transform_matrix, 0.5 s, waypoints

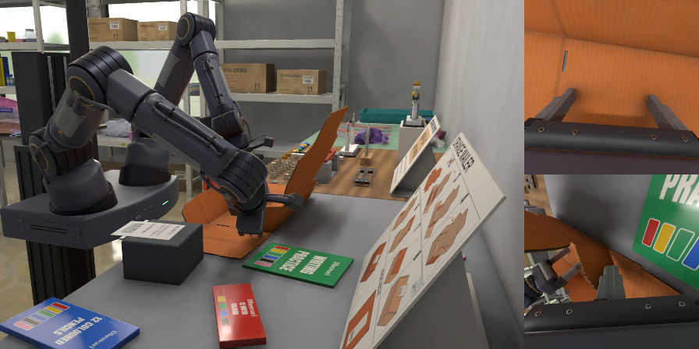R 551 -188 865, -12 75 -65, 11 -64 -76, 0. L 483 37 838, 41 0 -91, 0 -100 0, 110. Base. Camera 837 -1050 1195, -30 92 -24, 95 31 1
right matrix: 0.987 0.110 -0.117 0.551 0.160 -0.642 0.750 -0.188 0.007 -0.759 -0.651 0.865; gripper: 0.000
left matrix: 0.911 0.002 0.413 0.483 0.002 -1.000 0.001 0.037 0.413 0.000 -0.911 0.838; gripper: 0.110
base: 0.000 0.000 0.000

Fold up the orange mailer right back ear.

right matrix: 0.998 0.032 -0.046 0.532 0.056 -0.617 0.785 -0.118 -0.003 -0.786 -0.618 0.879
left matrix: 0.914 -0.015 0.407 0.482 -0.015 -1.000 -0.002 0.036 0.407 -0.004 -0.914 0.831
